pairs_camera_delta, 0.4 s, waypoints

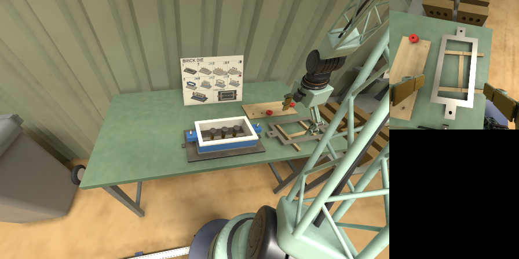R 545 -45 781, 22 61 76, 21 73 -65, 176. Base. Head -11 48. Camera 648, 0 -67 -74

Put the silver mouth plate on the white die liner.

position x=+45 y=+21 z=+34 rotation rx=+0.8 ry=+3.8 rz=-3.4 | base forward=+0 left=+0 turn_left=+0.0
